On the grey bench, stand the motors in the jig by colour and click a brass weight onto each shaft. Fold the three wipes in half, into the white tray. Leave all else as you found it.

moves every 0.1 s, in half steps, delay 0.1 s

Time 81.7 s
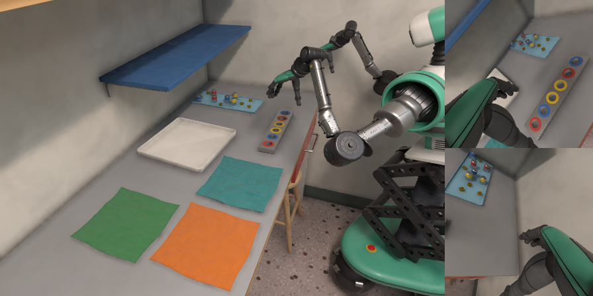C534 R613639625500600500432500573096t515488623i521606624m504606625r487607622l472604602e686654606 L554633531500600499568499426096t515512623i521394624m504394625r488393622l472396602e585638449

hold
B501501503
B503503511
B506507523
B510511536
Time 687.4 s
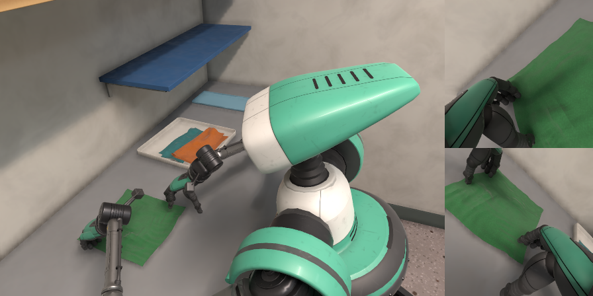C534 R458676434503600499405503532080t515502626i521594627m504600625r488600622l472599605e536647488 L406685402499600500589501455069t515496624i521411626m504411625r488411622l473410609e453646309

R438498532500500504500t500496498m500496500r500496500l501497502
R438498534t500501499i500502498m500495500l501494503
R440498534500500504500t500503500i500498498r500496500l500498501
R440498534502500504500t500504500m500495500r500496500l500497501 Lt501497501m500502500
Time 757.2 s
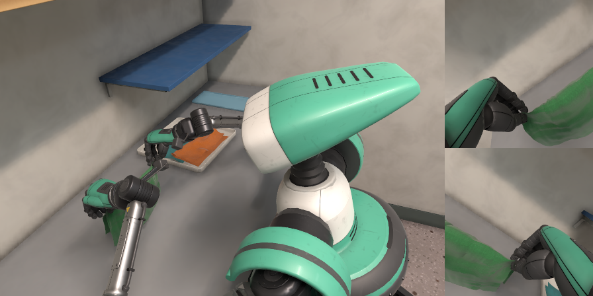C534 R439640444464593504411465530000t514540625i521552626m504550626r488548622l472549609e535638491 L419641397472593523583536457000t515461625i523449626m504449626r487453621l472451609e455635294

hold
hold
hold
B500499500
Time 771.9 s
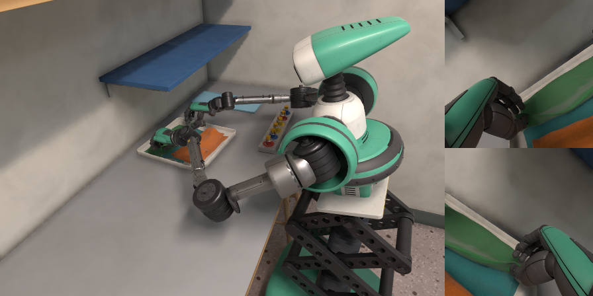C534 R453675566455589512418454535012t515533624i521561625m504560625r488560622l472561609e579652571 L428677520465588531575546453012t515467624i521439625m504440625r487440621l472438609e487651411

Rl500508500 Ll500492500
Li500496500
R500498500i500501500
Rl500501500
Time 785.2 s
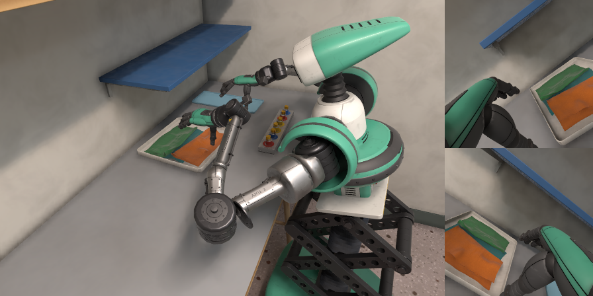C534 R504638543461592509415461536096t515489623i521603625m504605625r487606622l472604602e605634583 L472639482470592527578540451096t515511623i521400626m504395625r487394622l472397603e491633377

hold
hold
hold
hold
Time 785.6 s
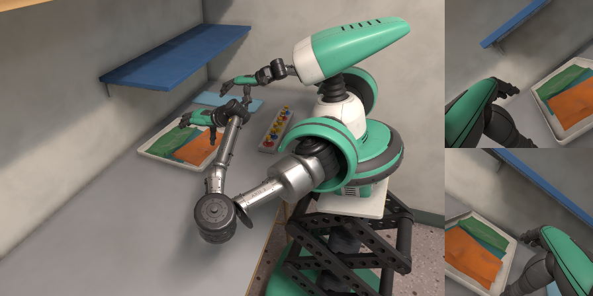C534 R504638543461592509415461536096t515489623i521603625m504605625r487606622l472604602e605634583 L472639482470592527578540451096t515511623i521400626m504395625r487394622l472397603e491633377

hold
hold
hold
hold
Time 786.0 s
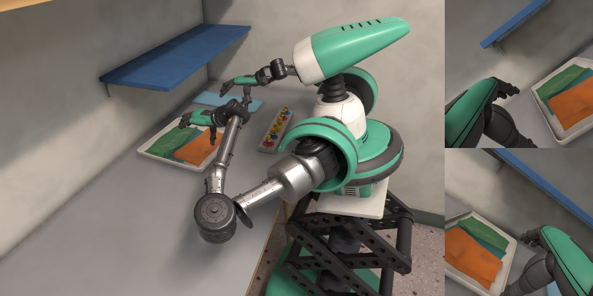C534 R504638543461592509415461536096t515489623i521603625m504605625r487606622l472604602e605634583 L472639482470592527578540451096t515511623i521400626m504395625r487394622l472397603e491633377

done
